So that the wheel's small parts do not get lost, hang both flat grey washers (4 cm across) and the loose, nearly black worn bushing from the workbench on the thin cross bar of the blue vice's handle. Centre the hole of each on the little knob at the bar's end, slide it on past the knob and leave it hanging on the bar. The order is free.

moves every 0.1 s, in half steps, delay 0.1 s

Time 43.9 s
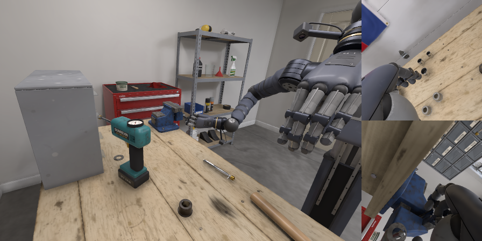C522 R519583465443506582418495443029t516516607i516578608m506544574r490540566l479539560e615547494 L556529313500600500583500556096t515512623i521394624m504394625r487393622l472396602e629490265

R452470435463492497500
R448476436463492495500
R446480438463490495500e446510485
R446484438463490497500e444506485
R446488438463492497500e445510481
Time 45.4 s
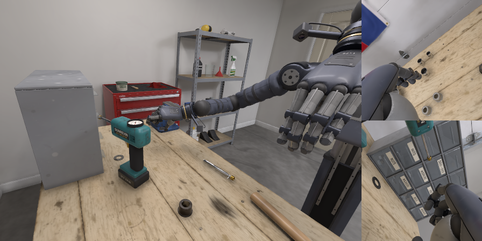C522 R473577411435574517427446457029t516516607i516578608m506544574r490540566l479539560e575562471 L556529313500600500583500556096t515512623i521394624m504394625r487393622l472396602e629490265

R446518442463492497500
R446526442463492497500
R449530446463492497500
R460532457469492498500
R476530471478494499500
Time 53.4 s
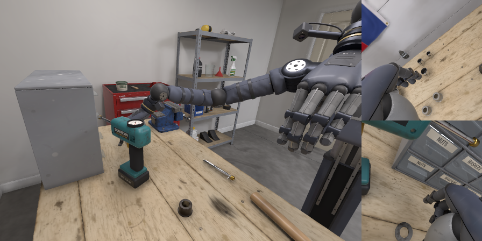C522 R459585397501600500405501468069t515489623i515602625m507544575r490540566l479538560e548547448 L556529313500600500583500556096t515512623i521394624m504394625r487393622l472396602e629490265

Rt500508501i500492500
Rt500511501i500488500
Rt500513501i500488499
Rt500511497i500488489
Rt500511491i501487483
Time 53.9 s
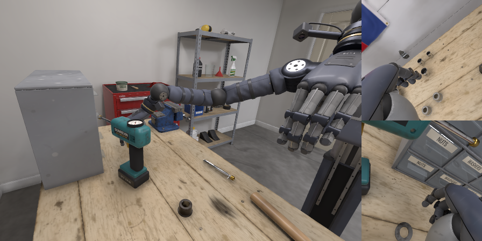C522 R459585397501600500405501468054t515499624i515591625m507544575r490540566l479538560e548547448 L556529313500600500583500556096t515512623i521394624m504394625r487393622l472396602e629490265

Rt501513483i501490485
Rt501510485i500498492
Rt500504492i500499498
Rt499500500m500500499l500501500
Rt500503501i501496499m500500497r500500498l500501498
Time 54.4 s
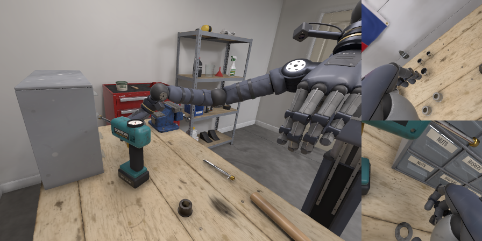C522 R459585397501600500405501468031t516515608i516578608m507544575r490540566l479538560e548547448 L556529313500600500583500556096t515512623i521394624m504394625r487393622l472396602e629490265

Rt500502499i500500499m499500500r499500500l500501500
Ri500501500
Rt500500498m500500501r500500501
hold
hold
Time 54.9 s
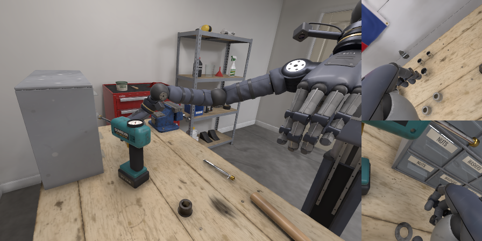C522 R459585397501600500405501468029t516517607i516577607m506544574r490540566l478540559e548547448 L556529313500600500583500556096t515512623i521394624m504394625r487393622l472396602e629490265

hold
hold
hold
hold
hold
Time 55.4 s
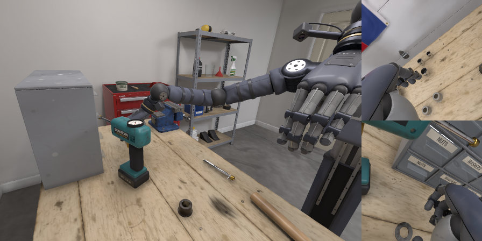C522 R459585397501600500405501468029t516517607i516577608m506544574r490540566l478540560e548547448 L556529313500600500583500556096t515512623i521394624m504394625r487393622l472396602e629490265

hold
R506532501
R508564503500500502500
R506564501
R502546500
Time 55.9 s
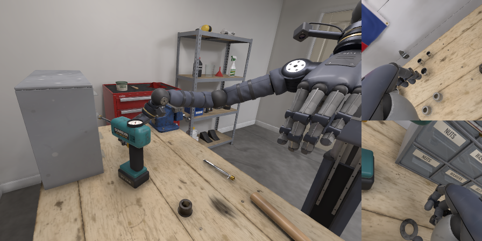C522 R460592397500600500405500468029t516517607i516577608m506544574r490540566l478540560e550550449 L556529313500600500583500556096t515512623i521394624m504394625r487393622l472396602e629490265

R502532500
R502522500
R500510500
hold
hold
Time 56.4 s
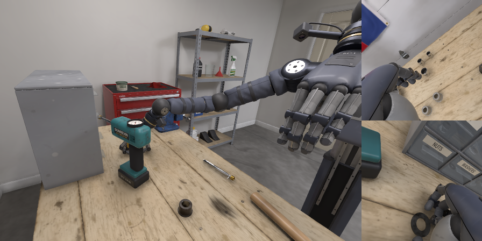C522 R460600397499600500405499468029t516517607i516577607m506544574r490540566l478540560e551553448 L556529313500600500583500556096t515512623i521394624m504394625r487393622l472396602e629490265

hold
hold
Rt501504500i500496500
Rt501505500
Rt501505500i501495500
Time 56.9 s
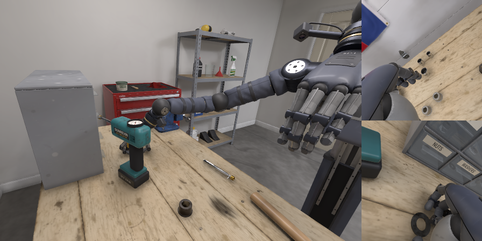C522 R460600397499600500405499468026t516518607i516576607m506544574r490540566l478540560e551553448 L556529313500600500583500556096t515512623i521394624m504394625r487393622l472396602e629490265

Ri500495500
Rt500502500
Ri500495501
Rt500502500i500496501
Rt501503500i501496501
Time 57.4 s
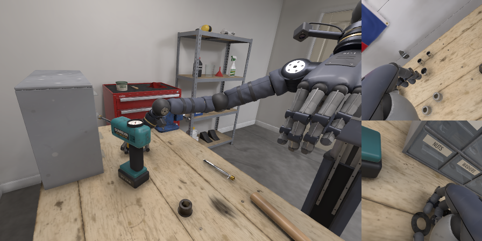C522 R460600397499600500405499468019t517522607i517569607m506544574r490540566l478540560e551553448 L556529313500600500583500556096t515512623i521394624m504394625r487393622l472396602e629490265

Rt500501499i500499499r500500499
Rt500503498i501497498m500500497r500500497l501500498
hold
R500496500t500504499i501495499m500500497r500500497l501500497
R500486500m500500497r500500497
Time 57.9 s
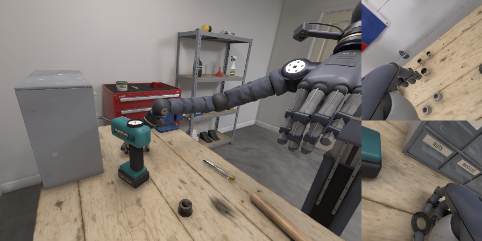C522 R460600397500600500405500468019t517523606i517570607m506544572r490540564l479540558e551553448 L556529313500600500583500556096t515512623i521394624m504394625r487393622l472396602e629490265

R500476500m500500497r500500497l500500498
R500468500m500500497r500500497l500500498
R500462500
R500460500m500500497r500501498l500501498
R502474500
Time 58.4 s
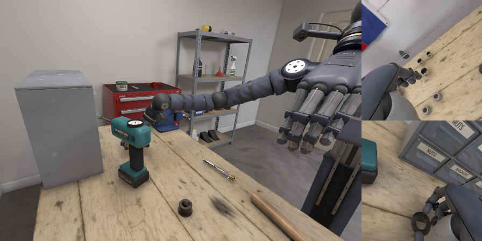C522 R460594397500600500405500468019t517523607i517569608m506544568r490540560l479540555e550551449 L556529313500600500583500556096t515512623i521394624m504394625r487393622l472396602e629490265

hold
Rm500501498r499501499l500501498
hold
hold
Rr500501499
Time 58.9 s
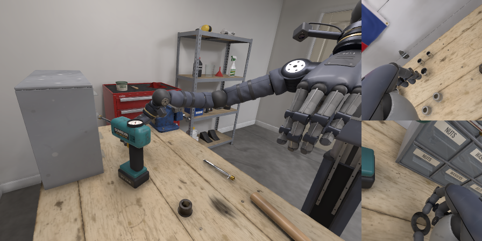C522 R460590397500600500405500468019t517523607i517569608m506545564r490541558l478541552e550550449 L556529313500600500583500556096t515512623i521394624m504394625r487393622l472396602e629490265

hold
R507494505504500501500
R518482514511498507500
R534474528522496511500e514480549
R547474540528496515500
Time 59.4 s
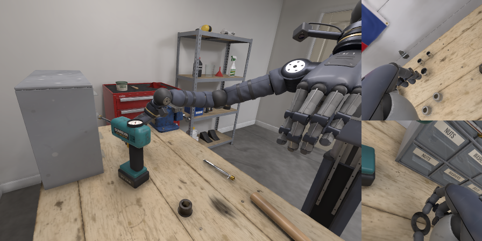C522 R462589399497600504406499467019t517523607i517569608m506545564r490542557l478542552e551549452 L556529313500600500583500556096t515512623i521394624m504394625r487393622l472396602e629490265

R556478547532496514500
R559486549534494514500
R559490549534494516500
R559494549532496516500
R559496551532496516500
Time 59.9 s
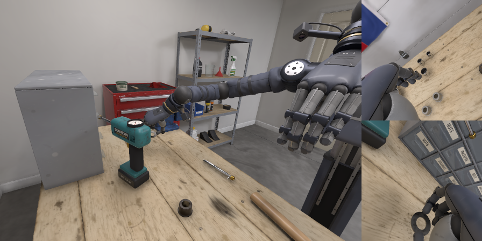C522 R476583412482593532408495462019t517523607i517569608m506545564r490542557l478542552e558541469 L556529313500600500583500556096t515512623i521394624m504394625r487393622l472396602e629490265

R559498551534496516500
R559500551534496514500
R559502551534496514500
R559504553534496516500
R559506553534496516500
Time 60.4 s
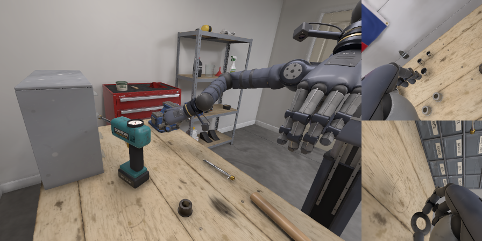C522 R493582429466572560410494456019t517523607i517569608m506545564r490542557l478542552e566526482 L556529313500600500583500556096t515512623i521394624m504394625r487393622l472396602e629490265

R557506553534496516500
R557508555534496516500
R555510556534496516500
R555510556534496516500
R555512556534496516500
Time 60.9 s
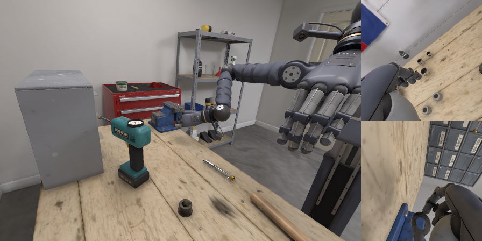C522 R508583444453544577414495450019t517523607i517569608m506545564r490542557l478542552e569518485 L556529313500600500583500556096t515512623i521394624m504394625r487393622l472396602e629490265

R554514558534496516500
R552516560532496516500
R550516560532496516500
R543518555530498514500
R532518544526498511500
